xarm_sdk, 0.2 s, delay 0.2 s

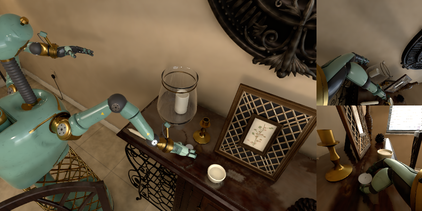R 376 -573 15, 70 -9 -71, -10 -99 3, 38, tips 13 16 104, 18 62 105, 5 72 105. L 322 -27 335, 9 -100 -3, -94 -9 32, 81, tips 13 10 103, 18 -89 104, 3 -89 105. Camera -139 -765 828, 57 41 -71, 59 -81 1
right.set_servo_cartesian([376.4, -572.5, 15.1, 177.7, -45.1, -4.2])
right.set_gripper_position(403)
right.move_thumb(12.5, 16.1, 104.2)
right.move_index(18.0, 61.7, 105.1)
right.move_middle(5.2, 72.1, 104.8)
left.set_servo_cartesian([321.7, -26.6, 335.1, 95.0, -71.5, 0.4])
left.set_gripper_position(850)
left.move_thumb(12.7, 10.3, 103.3)
left.move_index(17.8, -89.0, 104.3)
left.move_middle(3.4, -89.5, 105.3)

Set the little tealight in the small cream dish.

right.set_servo_cartesian([384.8, -582.5, 31.0, 176.4, -44.4, -5.2])
right.set_gripper_position(226)
right.move_thumb(13.6, 24.2, 102.7)
right.move_index(17.6, 53.6, 103.3)
right.move_middle(3.9, 67.4, 104.8)
left.set_servo_cartesian([323.2, -26.9, 334.7, 94.8, -71.6, 0.6])
